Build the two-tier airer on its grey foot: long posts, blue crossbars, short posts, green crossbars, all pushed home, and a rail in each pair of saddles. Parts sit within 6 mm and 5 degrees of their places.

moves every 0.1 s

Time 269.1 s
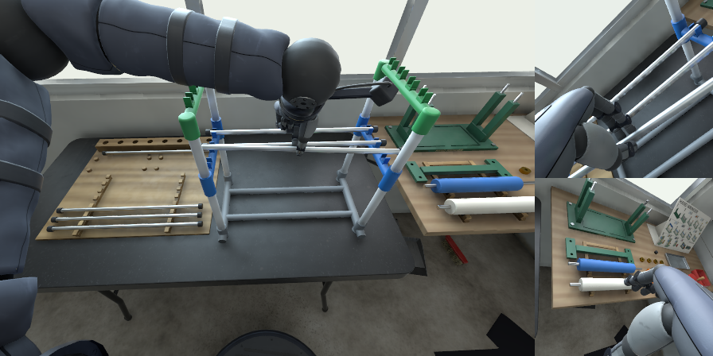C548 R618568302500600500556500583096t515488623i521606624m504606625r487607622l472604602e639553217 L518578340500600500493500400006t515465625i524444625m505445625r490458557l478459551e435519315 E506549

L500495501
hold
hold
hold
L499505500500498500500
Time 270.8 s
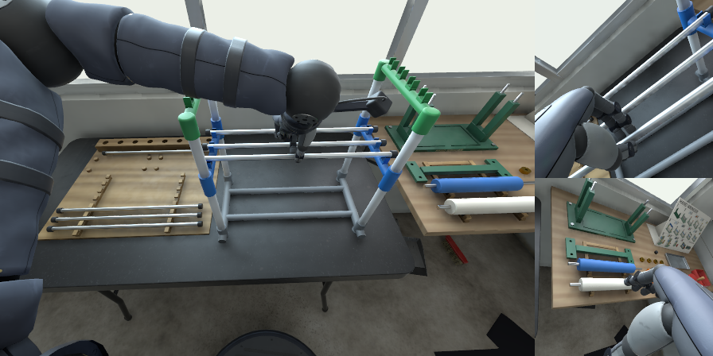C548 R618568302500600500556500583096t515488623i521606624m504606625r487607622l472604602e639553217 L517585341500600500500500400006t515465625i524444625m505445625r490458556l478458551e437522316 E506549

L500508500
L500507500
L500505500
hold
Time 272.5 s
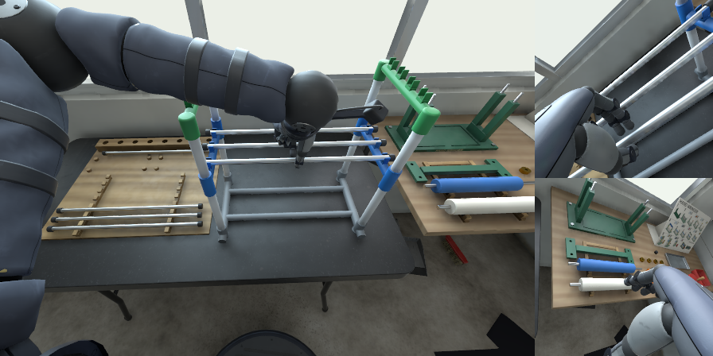C548 R618568302500600500556500583096t515488623i521606624m504606625r487607622l472604602e639553217 L517588341500600500500500400018t515470625i524437625m506436625r490459562l478460556e438523317 E506549

L500498500r500500502e499495498
L499495500r500500502
L499492500r500500502l501500501
L500485500r500500502
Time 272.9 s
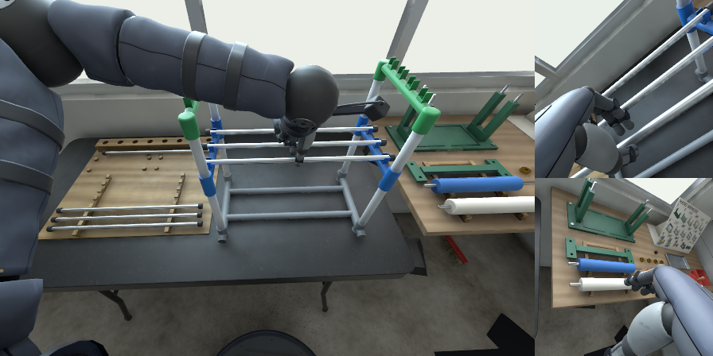C548 R618568302500600500556500583096t515488623i521606624m504606625r487607622l472604602e639553217 L517586341500600500500500400018t515470625i524437625m506436625r490459564l478460558e437521316 E506549

L500478500
L498468500l500501501
L495458500r500501501
L490449500e487478487
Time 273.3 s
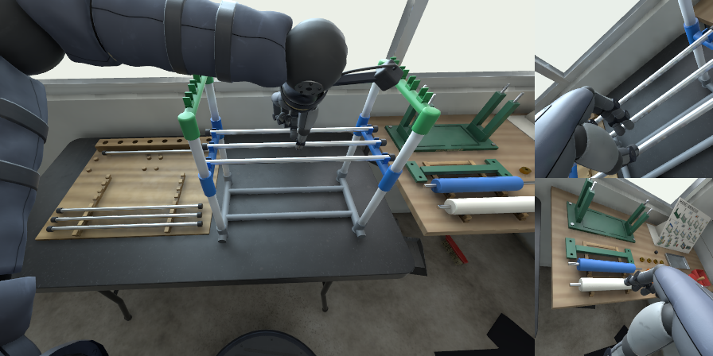C548 R618568302500600500556500583096t515488623i521606624m504606625r487607622l472604602e639553217 L516572341500600500500500400018t515470625i524437625m506436625r490459566l479461559e435516313 E506549

L482445500e482477484
L471447501500499500500e473481483
L462453502e466487483
L453461502e460494482
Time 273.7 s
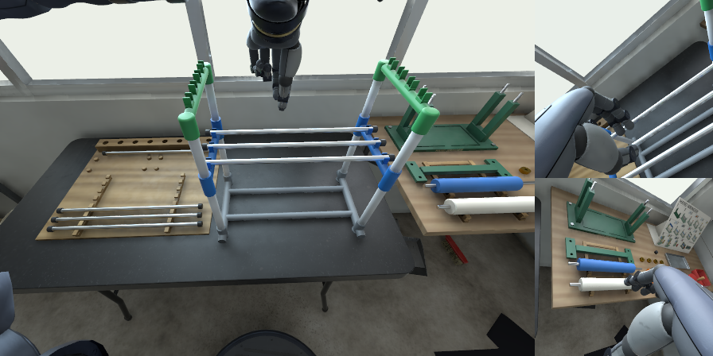C548 R618568302500600500556500583096t515488623i521606624m504606625r487607622l472604602e639553217 L505549341500600500501500400018t515470625i524437625m506436625r490460566l478461560e424508306 E506549

L446470502e455501481
L442480503e452507480
L440487503e452512479
L439493503e453516478
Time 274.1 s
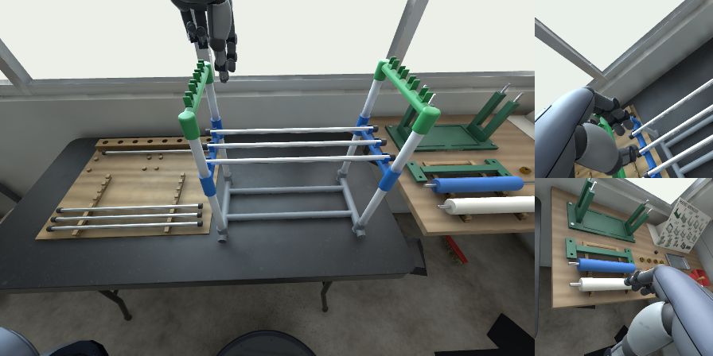C548 R618568302500600500556500583096t515488623i521606624m504606625r487607622l472604602e639553217 L480539342500600500501500400018t515470625i524437625m506436625r490460566l478461560e404510297 E506549

L438496503500499500500e455520476
L438501503e458523474
L438506502e461526473
L439510503e464528472
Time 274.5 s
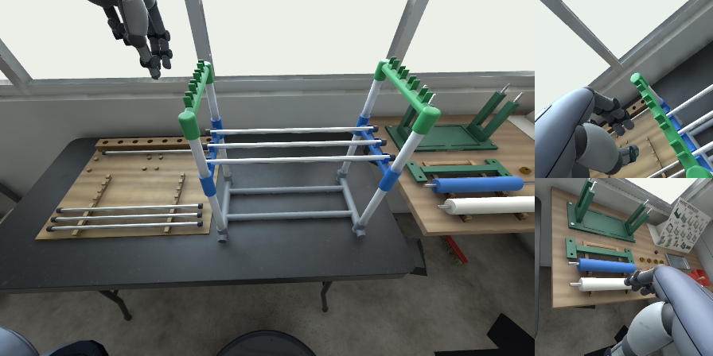C548 R618568302500600500556500583096t515488623i521606624m504606625r487607622l472604602e639553217 L453540343501600500502500400018t515470625i524437625m506436625r490460566l478461560e385521285 E506549

L440514503e468529471
L441519503
L443523502
L446529502500499501500
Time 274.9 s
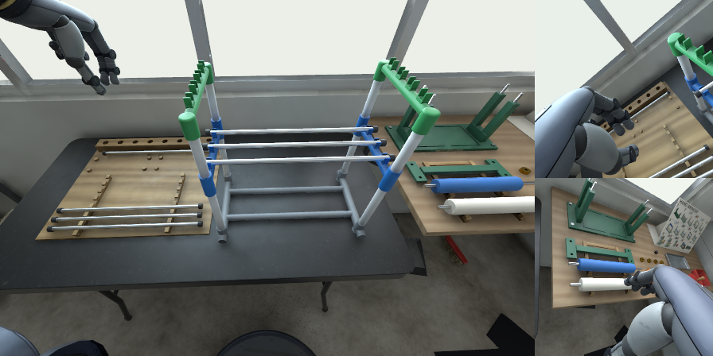C548 R618568302500600500556500583096t515488623i521606624m504606625r487607622l472604602e639553216 L430546344501600500502500400018t515470625i524437625m506436625r490460566l478461560e372535272 E506549

L450535502
L457542502
L464549502
L471554502500499500500
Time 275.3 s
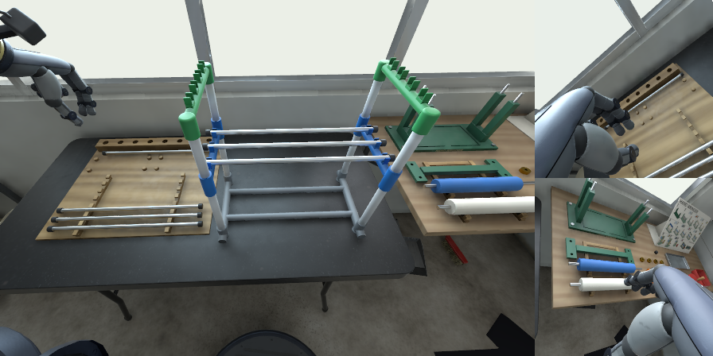C548 R618568302500600500556500583096t515488623i521606624m504606625r487607622l472604602e639553216 L407566345500600500503500400018t515470625i524437625m506436625r490460566l478461560e365547259 E506549

L476556501
L481558501
L485560501
L488561500
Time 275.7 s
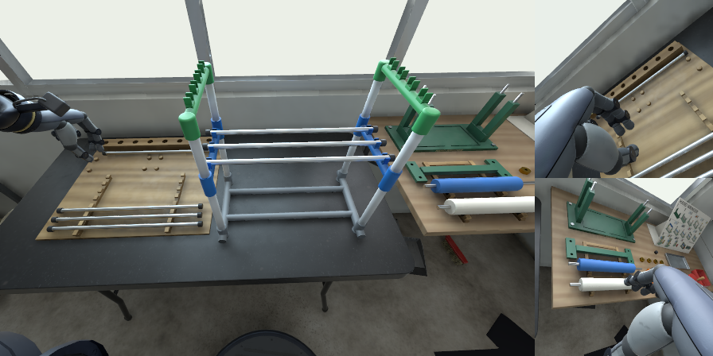C548 R618568302500600500556500583096t515488623i521606624m504606625r487607622l472604602e639553217 L398592346500600500503500400018t515470625i524437625m506436625r490460566l478461560e364554249 E506549

L491561500
L493560500500499500500
L495557500
L497552500
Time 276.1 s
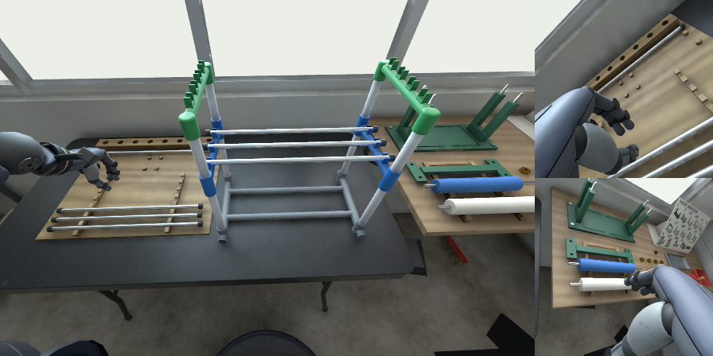C548 R618568302500600500556500583096t515488623i521606624m504606625r487607622l472604602e639553217 L395618346500600499504499400018t515470625i524437625m506436625r490460566l478461560e363555249 E506549

L498545500
L500537500
L500530500
L500522500
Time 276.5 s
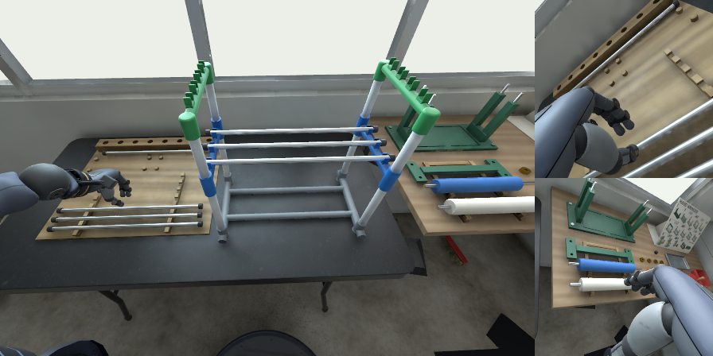C548 R618568302500600500556500583096t515488623i521606624m504606625r487607622l472604602e639553216 L394634346500600500504500400018t515470625i524437625m506436625r490460566l478461560e364555254 E506549

L500516500
L500508500
hold
hold
hold
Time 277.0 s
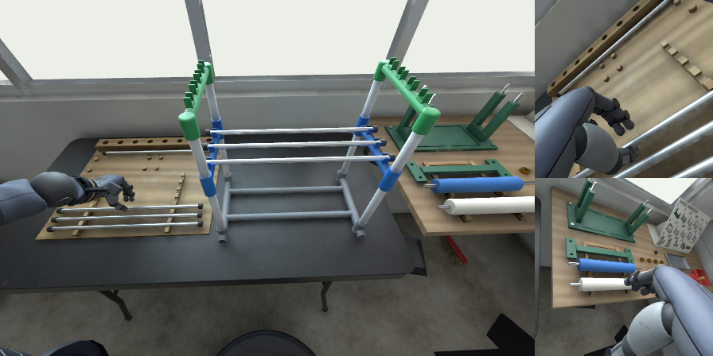C548 R618568302500600500556500583096t515488623i521606624m504606625r487607622l472604602e639553216 L394640345500600500504500400018t515470625i524437625m506436625r490460566l478461560e364556256 E506549

L500505500
L500510500
L500512500
L500512500
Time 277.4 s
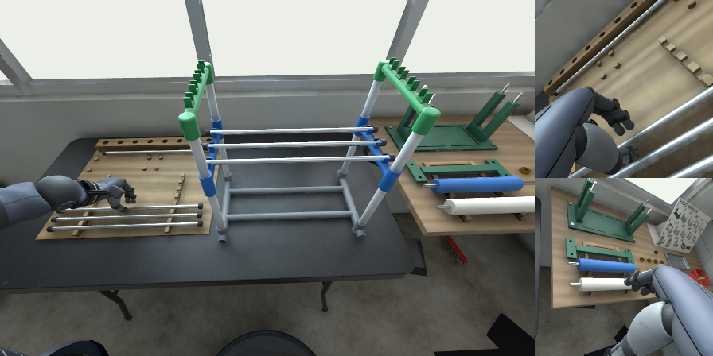C548 R618568302500600500556500583096t515488623i521606624m504606625r487607622l472604602e639553216 L394643345500600500504500400018t515470625i524437625m506436625r490460566l478461560e365556257 E506549

L500510500
L500507500
L500504500
hold
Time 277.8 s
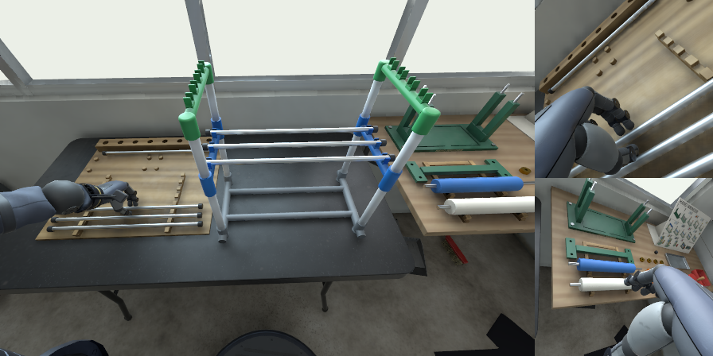C548 R618568302500600500556500583096t515488623i521606624m504606625r487607622l472604602e639553216 L394646346500600500504500400018t515470625i524437625m506436625r490460566l478461560e365557259 E506549

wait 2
Lt500495500i500504500m500505500
hold
Lt500495500i500504500m500505500
Lt500495500i500505500m500505500
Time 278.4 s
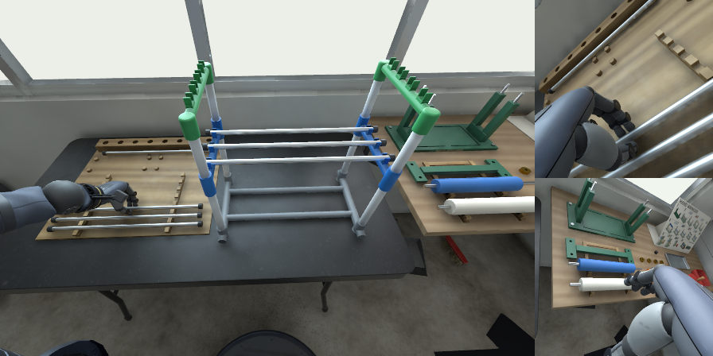C548 R618568302500600500556500583096t515488623i521606624m504606625r487607622l472604602e639553216 L394646346500600500504500400010t515466625i524440625m506441626r490460566l478461560e365557259 E506549

Lt499500500m500501500
Lt500498499i499500500m500501499
Lt500490497i499502499m500504498r500499499l501500499
Lt501483494i499505498m499507497r500500497l501500497
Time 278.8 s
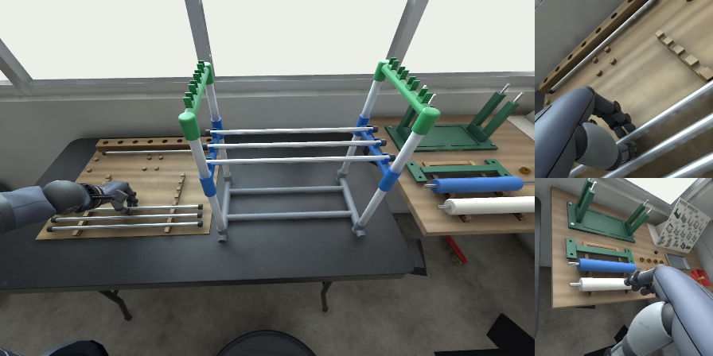C548 R618568302500600500556500583096t515488623i521606624m504606625r487607622l472604602e639553216 L394646346500600500504500400009t515465625i523441626m507442625r490460566l479461560e365557259 E506549

Lt502480493i499509497m499509496
Lm499510495r500500497
L500498500i498509496r500500497l501499497
L500494500
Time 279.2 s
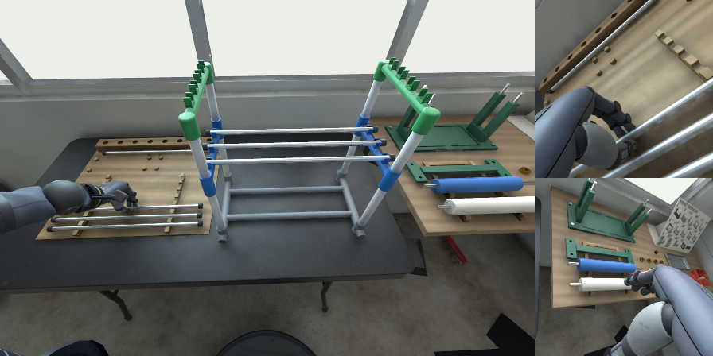C548 R618568302500600500556500583096t515488623i521606624m504606625r487607622l472604602e639553216 L394646346500600500504500400006t515464624i524442625m506442625r490460563l479461557e365557259 E506549

L500488500r500500497
L500482500r500499497l500500498
L500474500
L500464500r500499497l500500498
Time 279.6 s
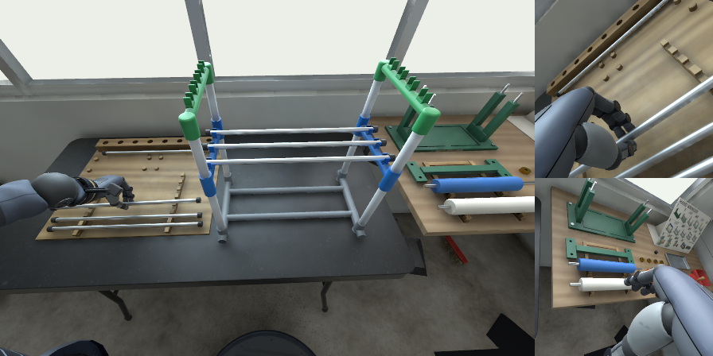C548 R618568302500600500556500583096t515488623i521606624m504606625r487607622l472604602e639553216 L394638346500600500504500400006t515464624i523442625m506442625r490459559l479460553e364556255 E506549

L500453500
L501445500
L502440500r500499499l500499499
L502438501
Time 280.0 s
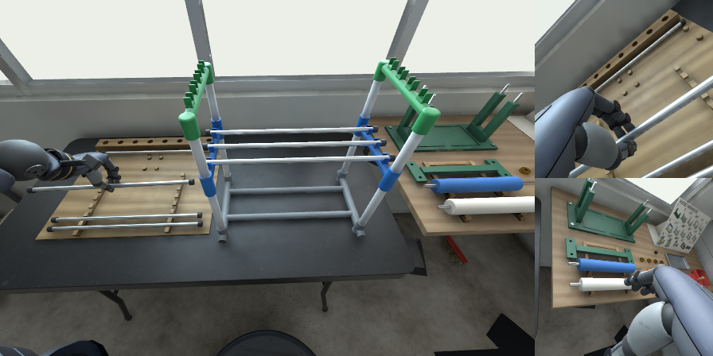C548 R618568302500600500556500583096t515488623i521606624m504606625r487607622l472604602e639553217 L395615346500600500504500400006t515464624i523442625m506442625r490459557l479460552e363554248 E506549

L503438502
L504439502r499499499l500499499
L504439502
L505438503
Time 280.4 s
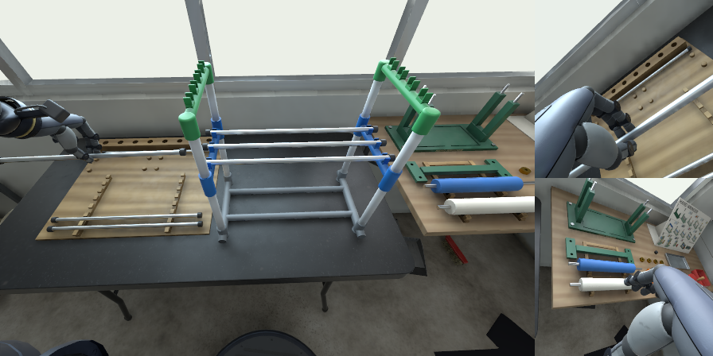C548 R618568302500600500556500583096t515488623i521606624m504606625r487607622l472604602e639553216 L396588346500600500504500400006t515464624i523442625m506442625r490458556l478459551e364553250 E506549

L506438504
L507439504
L509439505e507483526
L511439506e510477530
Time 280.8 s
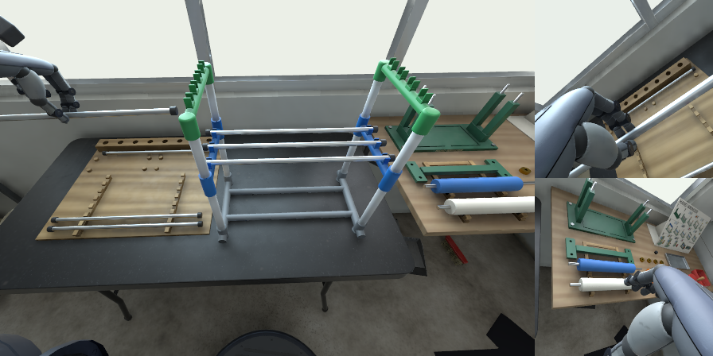C548 R618568302500600500556500583096t515488623i521606624m504606625r487607622l472604602e639552216 L399565348500600500504500400006t515464624i523442625m506442625r490458556l478458551e366548260 E506549

L514440507e513475532
L518442508e516472532
L523444511
L528448515
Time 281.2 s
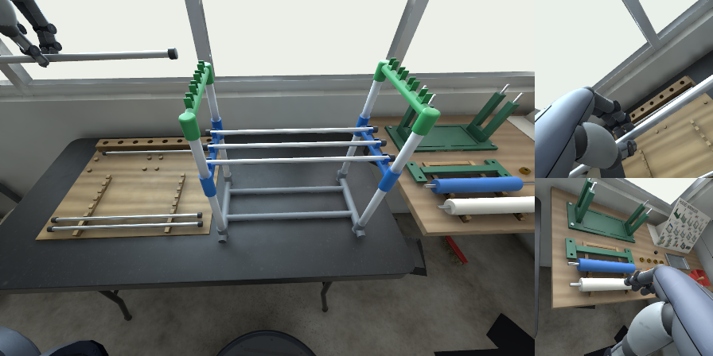C548 R618568302500600500556500583096t515488623i521606624m504606625r487607622l472604602e639553216 L405538351500600500504500400006t515464624i523442625m506442625r490458556l478458551e373535274 E506549

L537459519
L546474523
L552489525e531478528
L555500525
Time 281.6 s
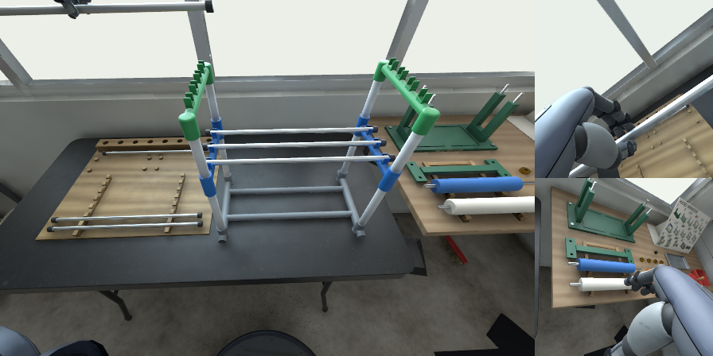C548 R618568302500600500556500583096t515488623i521606624m504606625r487607622l472604602e639553216 L426523361500600499504499400006t515464624i523442625m506442625r490458556l478458551e386523289 E506549

L557505522
L558507519
L559507516e534490523
L560507512e536489520
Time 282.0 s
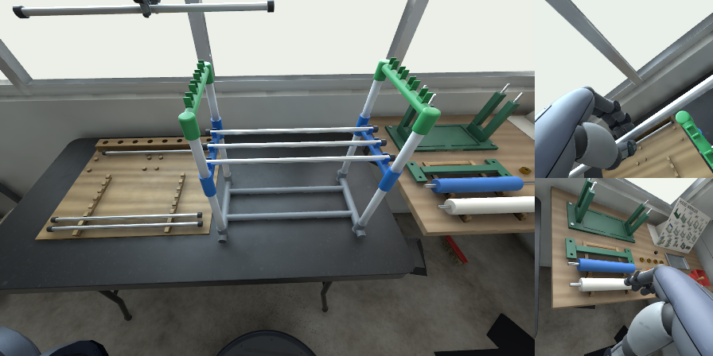C548 R618568302500600500556500583096t515488623i521606624m504606625r487607622l472604602e639553216 L451525370500600499504499400006t515464624i523442625m506442625r490458556l478458551e401519300 E506549

L561507508
L561507504
L562507501
L561506498e542492512
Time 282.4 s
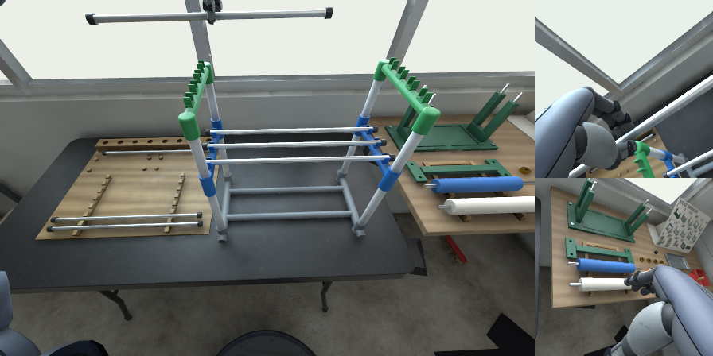C548 R618568302500600500556500583096t515488623i521606624m504606625r487607622l472604602e639553216 L478529373500600499504499400006t515464624i523442625m506442625r490458556l478458551e419515308 E506549

L560507496e542492508
L558508494501500500500
L554509495
L547511496
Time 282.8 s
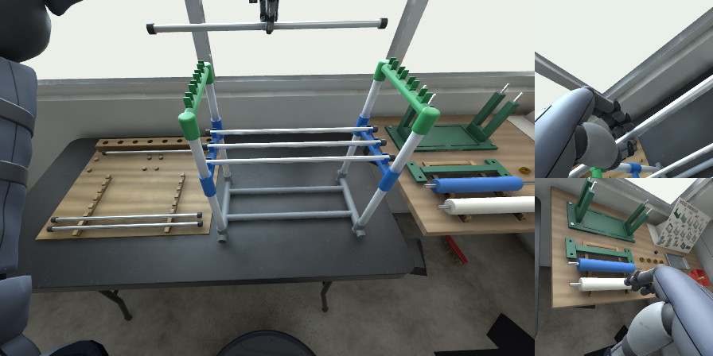C548 R618568302500600500556500583096t515488623i521606624m504606625r487607622l472604602e639553217 L501532371499600500504500400006t515464624i523442625m506442625r490458556l478458551e438513312 E506549

L537515497
L525518498
L513518499
L504516499
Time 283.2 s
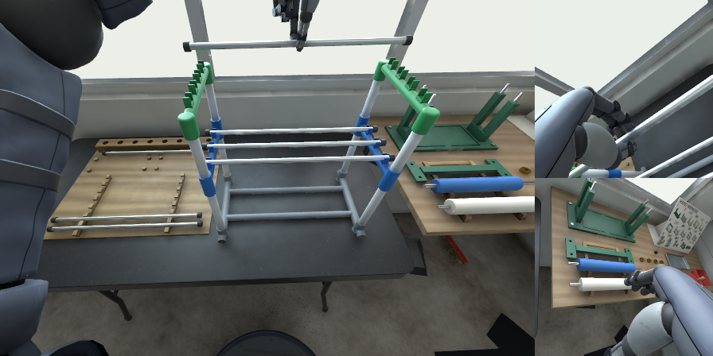C548 R618568302500600500556500583096t515488623i521606624m504606625r487607622l472604602e639553217 L516539370499600500504500400006t515464624i523442625m506442625r490458556l478458551e446516314 E506549

L500511499e496502501
L500505500
L500500500
hold
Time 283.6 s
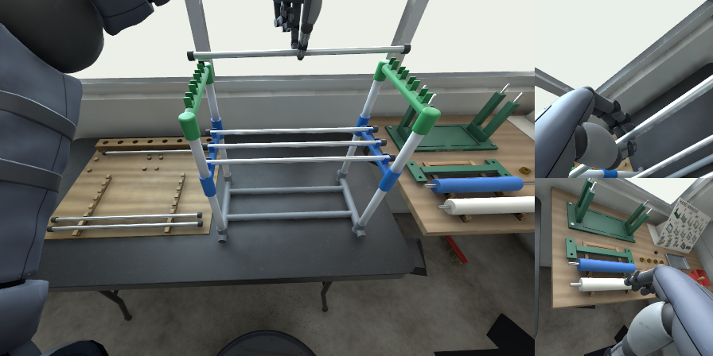C548 R618568302500600500556500583096t515488623i521606624m504606625r487607622l472604602e639553216 L517543370500600500504500400006t515464624i523442625m506442625r490458556l478458551e446517314 E506549

hold
L499502500500501500500
L499504500500502501500
L499506500500502501500
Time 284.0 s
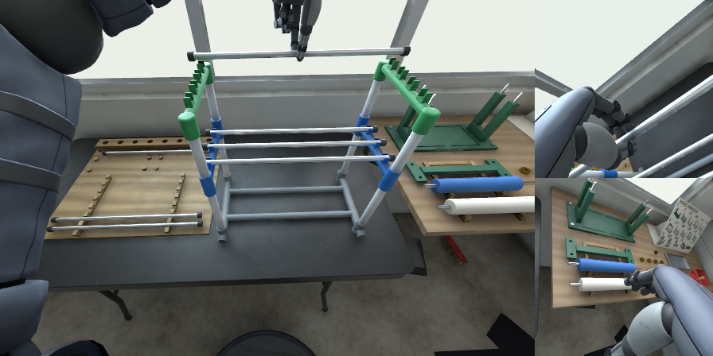C548 R618568302500600500556500583096t515488623i521606624m504606625r487607622l472604602e639553216 L516543370499600500503500400006t515464624i523442625m506442625r490458556l478458551e446517314 E506549

L500507500
L500508500
L500509500
L499507499
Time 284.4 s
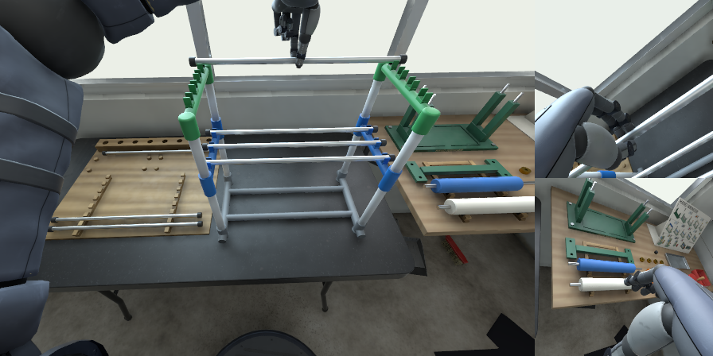C548 R618568302500600500556500583096t515488623i521606624m504606625r487607622l472604602e639553216 L516547370499600500502500400006t515464624i523442625m506442625r490458556l478458551e445519315 E506549

L499505499
L500502500
hold
hold
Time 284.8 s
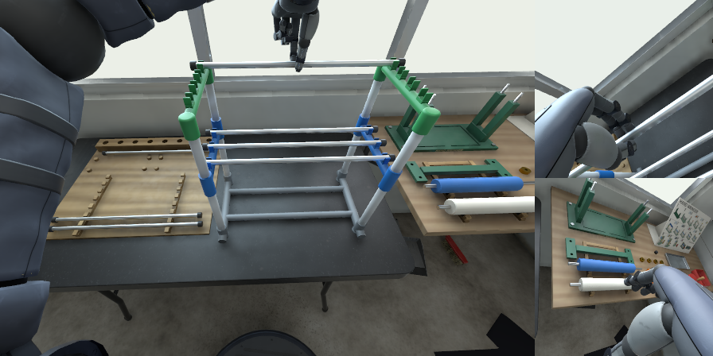C548 R618568302500600500556500583096t515488623i521606624m504606625r487607622l472604602e639553216 L516548370499600500502500400006t515464624i523442625m506442625r490458556l478458551e444520315 E506549

hold
Lt501486495i499506498m500507497
Lt500495498i500502499m500502499
Lt500501500i500499500m500499500
Lt500502500i500498500m500498500
Lt500503500i500497500m500497500
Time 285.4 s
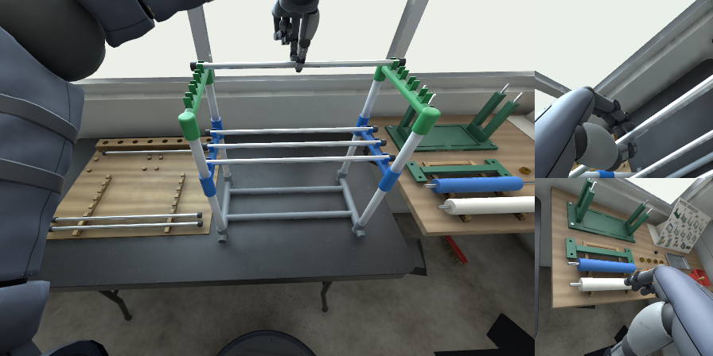C548 R618568302500600500556500583096t515488623i521606624m504606625r487607622l472604602e639553216 L516548370499600500502500400011t515466624i524440625m506440625r490458556l478458551e444520315 E506549

Lt500503500i500497500m500497500
Lt500503500m500497500
Lr500502503l500501501
Lr500502506l501502505
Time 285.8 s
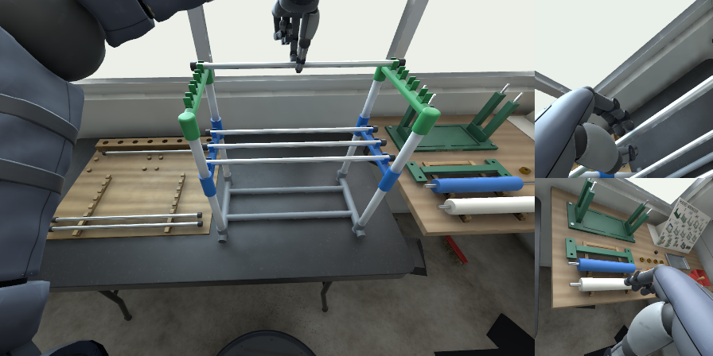C548 R618568302500600500556500583096t515488623i521606624m504606625r487607622l472604602e639553216 L516548370499600500502500400017t515469624i524438625m506437625r490459557l478459551e444520315 E506549

L500499500r500501505l500501504
L500497500r500500503l501501506
L500495499i500499500r500500502
L499493499r500500502l501501504
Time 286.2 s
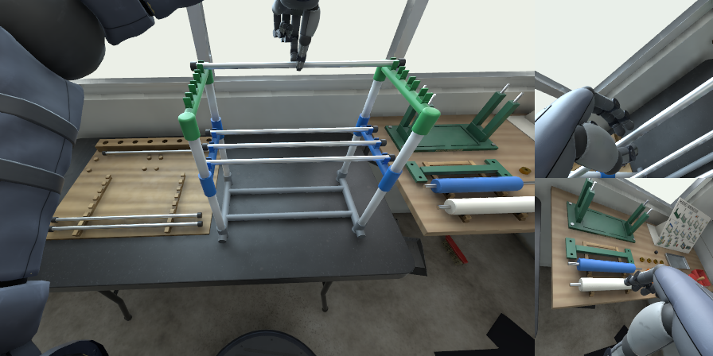C548 R618568302500600500556500583096t515488623i521606624m504606625r487607622l472604602e639553216 L516547370499600500502500400017t515469624i524437625m506437625r490460562l479461558e445519315 E506549

L499486500r500500502l500500502
L498479501r500500502
L492471502r500500502l500500501
L482468505r500500502
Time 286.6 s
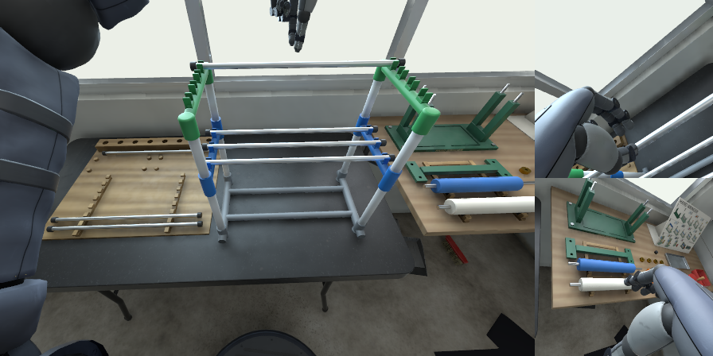C548 R618568302500600500556500583096t515488623i521606624m504606625r487607622l472604602e639553216 L514537371499600500502500400017t515469624i524437625m506437625r490460565l478461559e445516314 E506549

L465474510e481489494
L451485514e467495496
L443496516e460504498
L441505517e458510498
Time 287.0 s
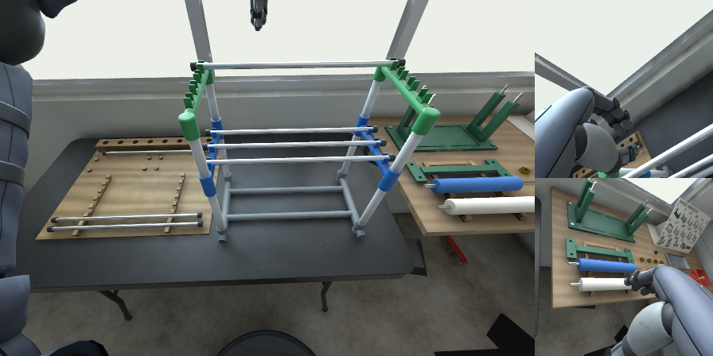C548 R618568302500600500556500583096t515488623i521606624m504606625r487607622l472604602e639553216 L493531377499600500502500400017t515469624i524437625m506437625r490460566l478461560e433514312 E506549

L442510516500499500500e458513497
L444513515e459514495
L444517511e459516493
L444521506e458519490
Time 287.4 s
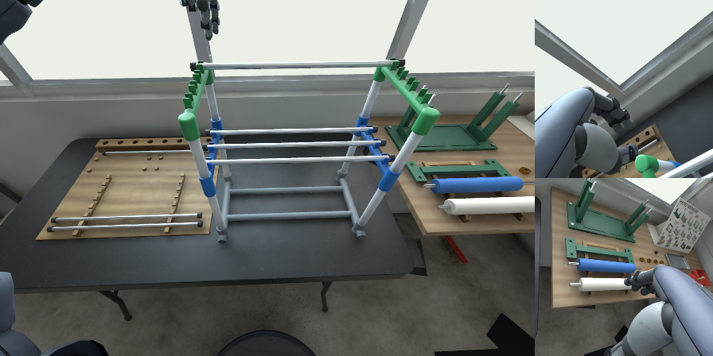C548 R618568302500600500556500583096t515488623i521606624m504606625r487607622l472604602e639553216 L471537382499600500503500400017t515469624i524437625m506437625r490460566l478461560e415520309 E506549

L445524501e457520486
L446527496e456522482
L449529490e457523479
L452532485e458522474
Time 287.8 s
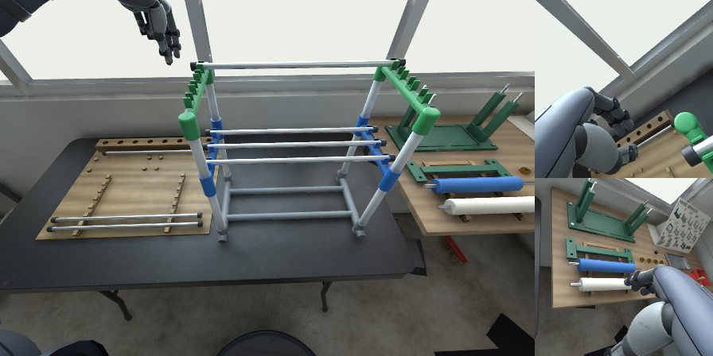C548 R618568302500600500556500583096t515488623i521606624m504606625r487607622l472604602e639553216 L445550379499600501503501400017t515469624i524437625m506437625r490460566l478461560e396530302 E506549

L454533481
L457534477
L460536473499499499500
L462537470
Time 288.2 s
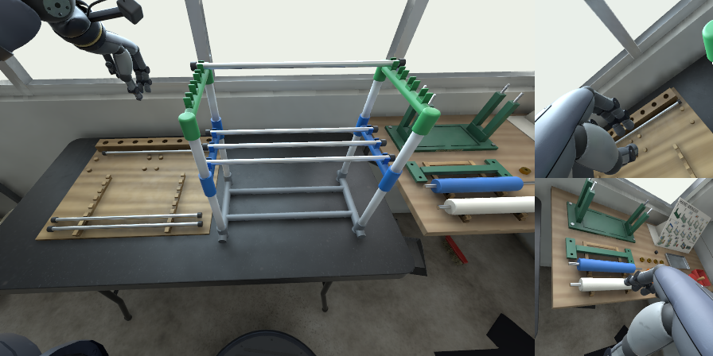C548 R618568302500600500556501583096t515488623i521606624m504606625r487607622l472604602e639553216 L426566369500600500503500400017t515469624i524437625m506437625r490460566l478461560e379540287 E506549

L465537469
L467538468
L469540468
L470542469
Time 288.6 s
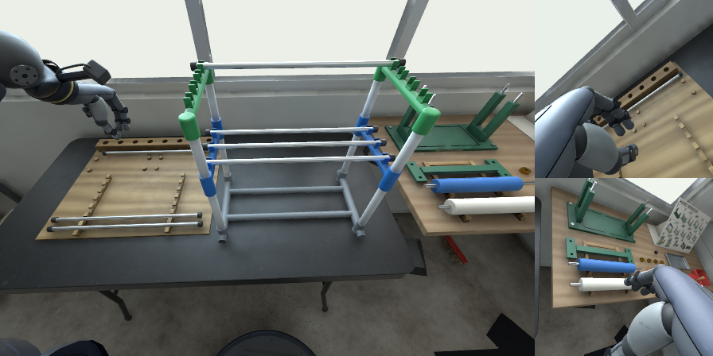C548 R618568302500600500556500583096t515488623i521606624m504606625r487607622l472604602e639553216 L413581356500600500504500400017t515469624i524437625m506437625r490460566l478461560e368549268 E506549

L472545472
L474547474
L477550476
L479552479
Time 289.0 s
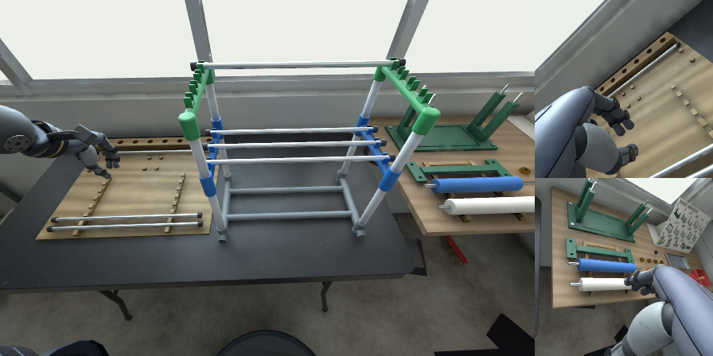C548 R618568302500600500556500583096t515488623i521606624m504606625r487607622l472604602e639553217 L401605343500600500503500400017t515469624i524437625m506437625r490460566l478461560e364553250 E506549

L483553483500499500500
L487552487
L491548491
L494542495
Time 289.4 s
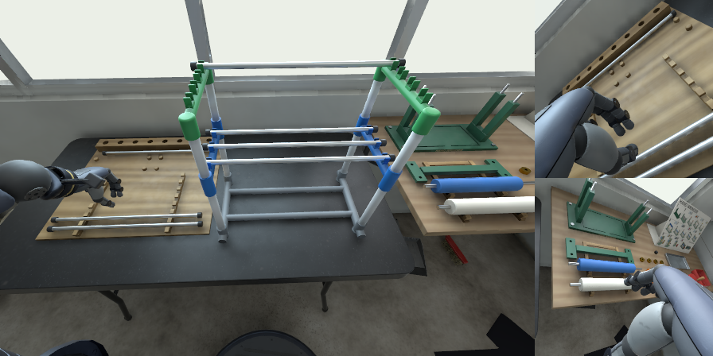C548 R618568302500600500556500583096t515488623i521606624m504606625r487607622l472604602e639553217 L396627338500600500504500400017t515469624i524437625m506437625r490460566l478461560e363554244 E506549

L498535497
L499529499
L500521500
L500515500
